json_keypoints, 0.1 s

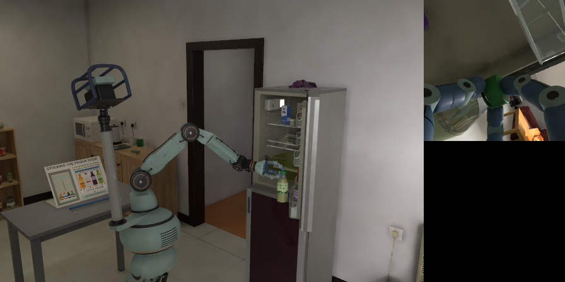R -607 -515 1176, -97 -24 -8, -25 83 49, 20, tips 0 -19 145, 13 7 146, -17 11 146. Base. Camera -1555 1153 1761, 64 -74 -21, -75 -66 0
{"arm": {"points": [-491.3, -485.5, 1185.2, -602.3, -531.6, 1165.9, -612.3, -498.0, 1185.6], "thumb": [0.0, -18.8, 145.3], "index": [12.9, 7.0, 146.3], "middle": [-17.4, 11.3, 146.1]}, "base": [0.0, 0.0, 0.000]}

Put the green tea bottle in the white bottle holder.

{"arm": {"points": [-515.8, -502.9, 1180.1, -628.6, -544.3, 1168.3, -634.9, -522.7, 1180.6], "thumb": [1.0, 1.2, 135.3], "index": [-11.0, -6.0, 130.4], "middle": [9.1, -3.2, 129.2]}, "base": [-0.1, -0.1, 0.000]}
